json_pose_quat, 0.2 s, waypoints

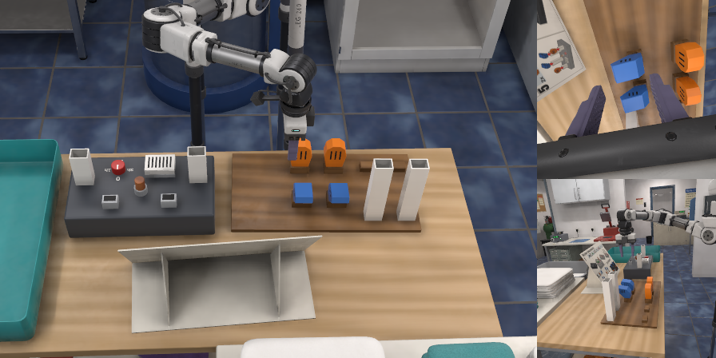R 725 84 243, 0 -1 -100, -100 3 0, 54. Base. Camera 1937 -79 1541, -65 6 -76, 6 100 3
{"arm": {"position": [0.725, 0.084, 0.243], "rotation": [0.003, 0.698, -0.716, 0.003], "gripper": 0.054}, "base": [0.000, 0.000, 0.000]}

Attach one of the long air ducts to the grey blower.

{"arm": {"position": [0.736, 0.144, 0.246], "rotation": [-0.003, 0.703, -0.711, -0.001]}}
